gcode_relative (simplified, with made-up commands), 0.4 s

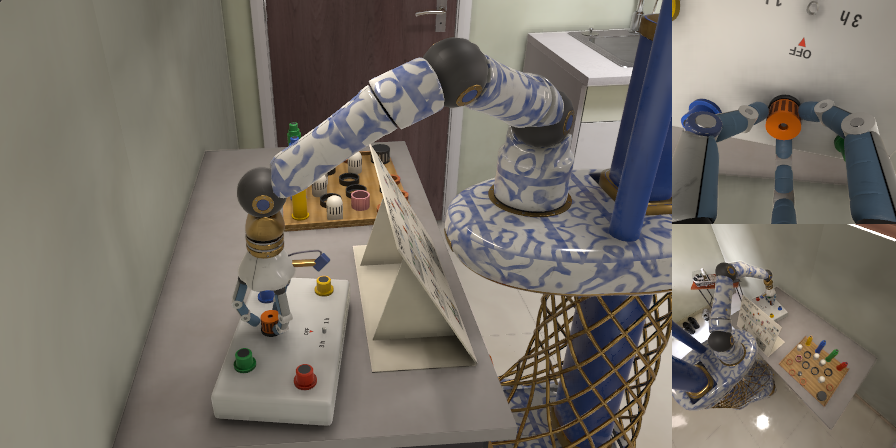R 577 221 884, 4 -6 -100, 46 89 -3, 34, tips 0 -26 146, 22 12 147, -21 12 147. Base. Camera 494 1039 1552, -4 -86 -51, -100 6 -3

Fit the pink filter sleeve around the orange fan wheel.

G91 G1 X0.0 Y0.0 Z0.0 A0.0 B0.0 C0.0 S55.7
M100 (thumb) 0.0 -6.0 0.1
M100 (index) 5.8 3.4 0.0
M100 (middle) -5.8 3.4 0.0
